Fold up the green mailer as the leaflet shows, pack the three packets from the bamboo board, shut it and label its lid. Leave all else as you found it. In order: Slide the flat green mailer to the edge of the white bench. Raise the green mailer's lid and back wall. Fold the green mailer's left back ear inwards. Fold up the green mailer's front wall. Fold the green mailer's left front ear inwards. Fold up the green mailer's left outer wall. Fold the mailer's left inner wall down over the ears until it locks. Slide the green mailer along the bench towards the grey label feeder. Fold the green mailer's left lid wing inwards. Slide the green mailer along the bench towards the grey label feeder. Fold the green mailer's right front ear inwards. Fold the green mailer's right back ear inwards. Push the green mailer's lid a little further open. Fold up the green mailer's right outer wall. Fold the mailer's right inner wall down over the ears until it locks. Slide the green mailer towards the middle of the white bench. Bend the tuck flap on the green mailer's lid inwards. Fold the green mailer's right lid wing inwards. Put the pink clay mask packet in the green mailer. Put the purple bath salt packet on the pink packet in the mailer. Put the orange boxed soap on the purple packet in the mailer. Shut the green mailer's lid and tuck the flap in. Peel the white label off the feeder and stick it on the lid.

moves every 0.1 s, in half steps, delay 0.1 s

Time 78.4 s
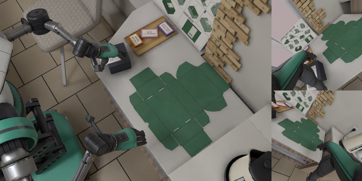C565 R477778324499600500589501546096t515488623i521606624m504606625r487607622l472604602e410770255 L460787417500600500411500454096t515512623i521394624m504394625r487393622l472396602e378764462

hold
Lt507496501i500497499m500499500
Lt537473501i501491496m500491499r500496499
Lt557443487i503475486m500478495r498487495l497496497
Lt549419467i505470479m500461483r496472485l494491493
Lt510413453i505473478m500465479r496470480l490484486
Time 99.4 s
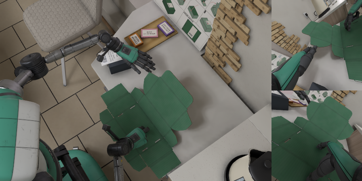C565 R483827341492599511579500561096t515487623i524605624m506607625r490541566l479539560e468791236 L483812425519598492410521539027t556397575i526360599m504348604r482358601l461380588e378767406

Lt494513514i502518515m500586515r504566519l503527515
Lt486519516i502522517m501605472r507600487l512569506
Lt480516511i501523514m501573443r506582446l517577470
Rm499476502 Lt484512505i500514508m501526451l511551454
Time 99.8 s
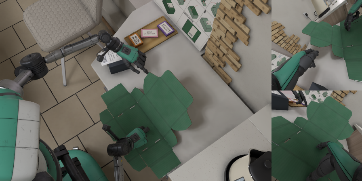C565 R483827341492599511579500561096t515487623i524605624m506607625r490541566l479539560e468791236 L483812425519598492410521539000t545412592i529379616m505451602r488446607l470432602e378767406

Lt491504500m500503481l507513463
Rm498476502 Lt498503500i500502501m500500493r500500493
Rm498477502 L500502500t501503501m500499495r500499495l501499495
L474518487516500502500t501503501
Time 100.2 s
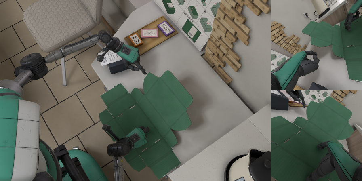C565 R483827341492599511579500561096t515487623i524605624m506606625r490541566l479539560e468791236 L483812425519598492410521539000t533419593i529390621m505460566r490464562l478463556e378767406

L438542467541500503500r500500498
L442556454541502493500t499501500r500500499
L476558452528508481500e437510493
Rm499481502 L497542454511510475500
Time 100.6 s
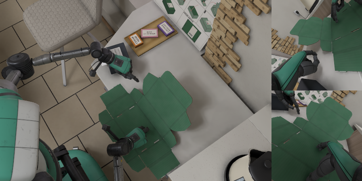C565 R483827341492599511579500561096t515487623i524605624m506602626r490541566l479539560e468791236 L474821419522596515411514544000t533422594i529390621m505459564r490463559l478463554e363768407

Rm499482502 L495520452499510476500
Rm499483502 L483492454494508485500
Rm498485502 L471472455
Rm498486502 L472472445498502500500
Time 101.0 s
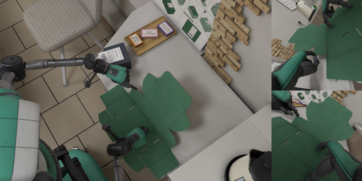C565 R483827341492599511579500561096t515487623i524605624m506602626r490541566l479539560e468791236 L472822410537592514417526549000t533422594i526391622m505459564r490463559l478463554e355770405

Rm499487502 L483478436i503498499
L500490434i503498499
Rm499488502 L519496437
Rm499489502 L536506446i502499500
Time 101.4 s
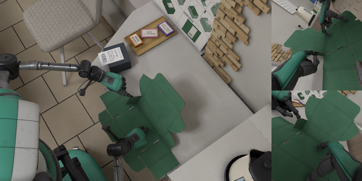C565 R483827341492599511579500561096t515487623i524605624m506602626r490541566l479539560e468791236 L469818396537592514417526549000t533422594i528390621m505459564r490463559l478463554e349766406

Rm498489503 L547512456
Rm498490503 L516512482490502501500
Rm498491503 L463504514478502503500
L427498534472502505500
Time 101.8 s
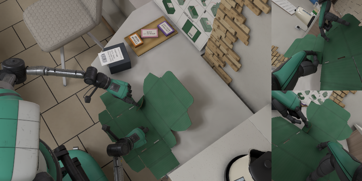C565 R483827341492599511579500561096t515487623i524605624m506603626r490541566l479539560e468791236 L473820389536593509417528549000t533422594i530390621m505459564r490463559l478463554e355772404

R495526494m498492502 L422496537470502503500
R496504496481488506500m499492502 L427498514471500497500i499500500
R496474500466472500500m499493502 L431502482479496488500
R500468504471456495500 L433504457482494484500i499501500
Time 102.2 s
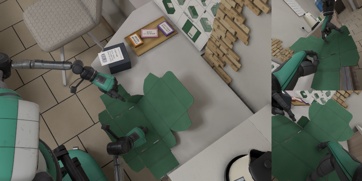C565 R482826340491600502575505565096t515487623i524605624m505601627r490541566l479539560e469791237 L457819393537592490418538542000t532422594i530390621m505459564r490463559l478463554e342763405

R507478505488446497500m501504499 L436504449484494484500
R510496503496444500500m501508498 L442506446484494484500e440498465
R517500504500446500500m501508497 L447510446486494481500e438520447
R521502506500446500500m501505498 L449514445486492481500e432546419
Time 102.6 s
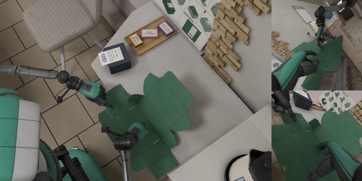C565 R484822341496599491545510589096t515488623i524605624m506603627r490541566l479539560e477785240 L445820382549585482421552533000t532422594i529391621m505459564r490463559l478463554e328759400

R525502505502442500500 L451518441490490481500e431558393
R527502505502440500500m500501500 L453526437494488481500e440558378
R529502507502440500500 L458530432494488481500e453554371
R527504507500440500500 L466538433494488481500e471550366
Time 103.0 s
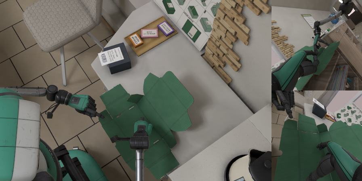C565 R490822342500600490504510599096t515487623i524605624m506606625r490541566l479539560e482779240 L435824369562576481428565523000t532422594i529391621m505459564r490463559l478463554e314770378

R525502505500438500500 L479546436494488481500e489548366
R523504503500442500500 L489556439494488479500e509548372
R518514500498450498500 L504564447494486479500
R514520500496460496500 L517568458496484480500
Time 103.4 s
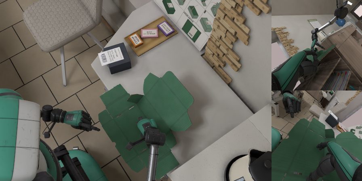C565 R495823343504600491461509592096t515487623i524605624m506606625r490541566l479539560e486776245 L431834356575564485437577513000t532422594i529391621m505459564r490463559l478463554e311781350

R510532501494476497500 L526572467498486482500
R504532502494490497500 L542562477498488486500
R502530496494496497500 L572540494
Rm499502502 L585512504
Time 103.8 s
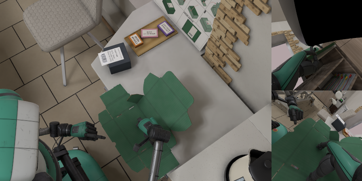C565 R496825344507599492447511584096t515487623i524605624m507605624r490541566l479539560e487775250 L439847349584554492446584506000t532422594i529391621m505459564r490463559l478463554e324792332

L560482499
Rm499503502 L527458493
L510444497498500504500i500499500
Rm499504503 L511438507499500508500e465484532
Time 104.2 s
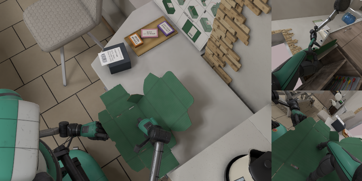C565 R497825344506600493446509584096t515487623i524605624m507604624r490541566l479539560e487775250 L450844349583555492446584506000t532422594i529392622m505459564r490463559l478463554e331796332

L518438516502500516500
Rm499505503 L525442521503500522500i500496498
Rm498505502 L525454523503500526500
Rm498506502 L525464521501500528500i499490497
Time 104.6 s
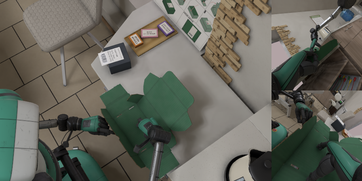C565 R497825344506600494447509584096t515487623i524605624m507605625r490541566l479539560e487775250 L453831352575566492435576507000t532422594i529401625m505459564r490463559l478463554e324793344

L527470521501500528500i499487496
Rm499506501 L527478527503498528500i499485496
L528494535503496530500i498485495
L529506539503496530500i498485494
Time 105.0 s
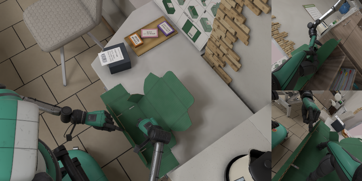C565 R497825344506600494447509584096t515487623i524605624m506605626r490541566l479539560e487775250 L458825355560579493421561509000t532422594i530394623m505459564r490463559l478463554e330782384

Rm499507500 L528508537503498528500i497488495
R500530496 L519506528502498520500
L506504513501500508500i497494497
Rm499507500 L480496500500508496500
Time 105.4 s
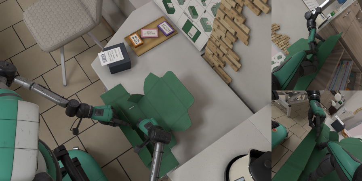C565 R497825344506600494447509584096t515487623i524605624m506606626r490541566l479539560e487775250 L461826360548588495413548509000t532422594i529380617m505459564r490463559l478463554e344772400

L459488493496516486500i498499500e453476495
L448484486494520483500i498503502e438480485
L445490492496524486500i499505503
L441502513500530496500i500506503
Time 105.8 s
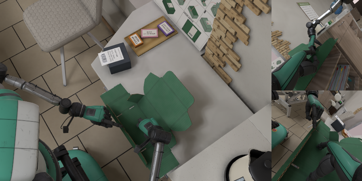C565 R497825344506600494447508584096t515487623i524605624m506606626r490541566l479539560e487775250 L452823357555582487420557518000t532422594i528380617m505459564r490463559l478463554e335768399

Rm499508499 L435510532500534504500i500509504
L436512556503536512500i501508503
L445510585510538521500
L461508601515538526500
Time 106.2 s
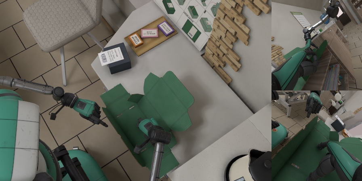C565 R497825344506600494447509584096t515487623i524605624m506606625r490541566l479539560e487776250 L440824363549584477424554536000t532422594i528388621m505459564r490463559l478463554e323764393

L475506599517536528500
Rm499507501 L497506583513528523500
L527506563
L549502545
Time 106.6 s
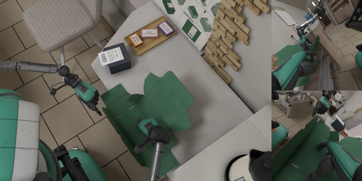C565 R497825344506600493447509584096t515487623i524605624m506606624r490541566l479539560e487775250 L434826383527594477429535561000t532422594i529390621m505459564r490463559l478463554e329757402

L560490531500500502500
Rm499508501 L562480517
L563478501
L558484481
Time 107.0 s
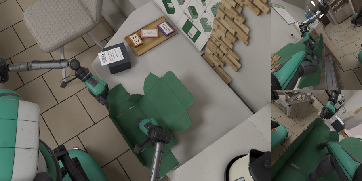C565 R497825344506600494447509584096t515487623i524605624m506606625r490541566l479539560e487775250 L446823388526594477429534561000t532422594i529392622m505459564r490463559l478463554e338767402

L552492462
L540500449i499497499
L526508443
Rm499509500 L492508483498490496500i500497499e478488499
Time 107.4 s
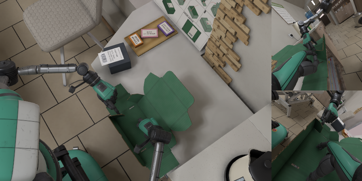C565 R497825344506600494447509584096t515487623i524605624m506606625r490541566l479539560e487775250 L455822381526594477429534561000t532422594i528392622m505459564r490463559l478463554e346772401

L449500562493474491500
L440496591493472489500i501499500
L466500554497484494500i501500500
Li500501501
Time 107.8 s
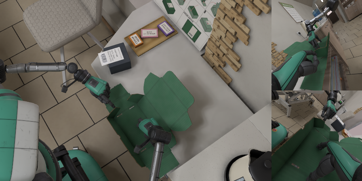C565 R497825344506600494447509584096t515487623i524605624m506606625r490541566l479539560e487775250 L447821388534591478423541549000t532422594i529388621m505459564r490463559l478463554e336766401

hold
L502502504i500501500
hold
hold
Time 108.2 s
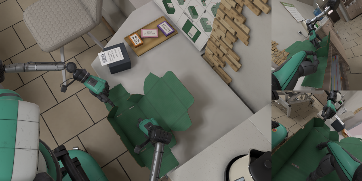C565 R497825344506600494447509584096t515487623i524605624m507607625r490541566l479539560e487775250 L447821389535591479422540548000t532422594i529390621m505459564r490463559l478463554e335765401

L503502506498500500500
L503504506
Rm498509500
hold
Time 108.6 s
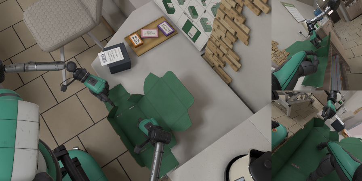C565 R497825344506600494447509584096t515487623i524605624m507606625r490541566l479539560e487775250 L447822389535591478422541548000t532422594i529390621m505459564r490463559l478463554e335765401

hold
L474512499495492489500e469486490
L445524496490484479500
L433530496487480475500
L441540497487478471500
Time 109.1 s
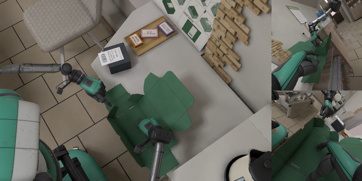C565 R497825344506600494446509584096t515487623i524605624m506606625r490541566l479539560e487775250 L442823389543588478423548542000t532422594i529390621m505459564r490463559l478463554e328763398

L453562497484472464500
L471586491483466456500e490620342
L492604481484464451500e536622343
L517594476489470457500e572602375
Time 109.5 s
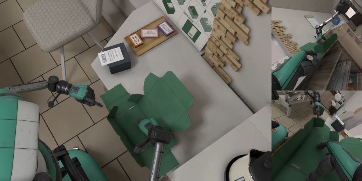C565 R497825344506600494447509584096t515487623i524605624m506606625r490541566l479539560e487775250 L432835388568570480433571521000t532422594i529390621m505459564r490463559l478463554e319781372

L547556487493484477500e576568429
L563518503e562540475
L558496515
L544480517500504504500
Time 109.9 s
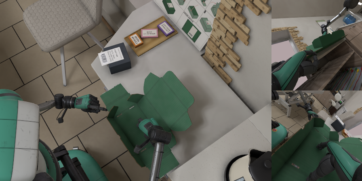C565 R497825344506600494447509584096t515487623i524605624m506606625r490541566l479539560e487775250 L440847385583554487447584508000t532422594i529390621m505459564r490463559l478463554e334797354

L525460511503512508500
L515442506504520516500
Rm499510500 L512434503505530524500
L519434494507536527500e485442612
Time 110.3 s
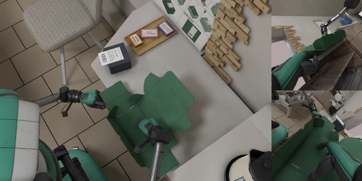C565 R497825344506600494447509584096t515487623i524605624m506606625r490541566l479539560e487775250 L446839387579559482443581514000t532422594i529392622m505459564r490463559l478463554e334795362

L532440480512540531500
L522462481507532527500
Rm499510499 L476498503490512515500i501495498
Rm498510499 L435524515477496507500i502494498
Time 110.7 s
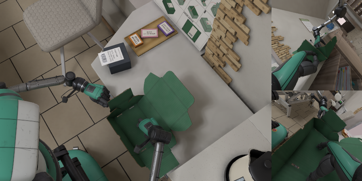C565 R497825344506600494447509584096t515487623i524605624m507606626r490541566l479539560e487775250 L450827384558575468434566536000t532422594i527394623m505459564r490463559l478463554e334783385

L414526506473492507500
R493510495488508497500 L416508506477492509500i502497499e446470482
R483464490488526497500 L427476534481492508500i500499500e451460494
R472422485490542499500 L444448559481488508500i500501501e461466494
